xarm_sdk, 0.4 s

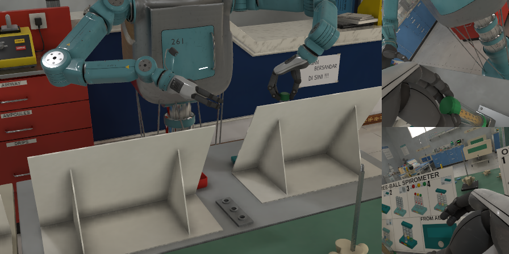R 457 -51 215, 7 86 -50, 100 -8 0, 58, tips 15 10 124, 24 83 125, 6 83 125. L 481 184 199, 0 1 -100, 53 85 1, 24, tips 15 -28 124, 23 -67 125, 6 -66 125. Base. Camera 1703 -603 684, -86 33 -38, 37 93 -3
right.set_servo_cartesian([456.6, -50.5, 215.5, -180.0, -60.2, 85.3])
right.set_gripper_position(513)
right.move_thumb(15.2, 10.3, 124.4)
right.move_index(23.8, 83.1, 125.2)
right.move_middle(6.1, 83.4, 125.3)
left.set_servo_cartesian([480.8, 184.0, 198.8, 179.6, -0.2, 148.3])
left.set_gripper_position(214)
left.move_thumb(15.2, -27.5, 124.0)
left.move_index(23.4, -67.2, 124.9)
left.move_middle(5.7, -66.3, 124.9)
base.move(0.0, 0.0, 0.0)

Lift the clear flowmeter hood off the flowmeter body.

right.set_servo_cartesian([456.4, -50.5, 215.3, -180.0, -60.2, 85.3])
right.set_gripper_position(518)
right.move_thumb(15.3, 9.8, 124.4)
right.move_index(23.8, 83.3, 125.2)
right.move_middle(6.0, 83.6, 125.4)
left.set_servo_cartesian([480.7, 183.2, 200.9, 179.7, -0.2, 195.9])
left.set_gripper_position(82)
left.move_thumb(16.8, -42.5, 119.9)
left.move_index(22.4, -60.5, 123.1)
left.move_middle(5.5, -58.9, 122.1)
base.move(0.0, -0.1, 0.0)
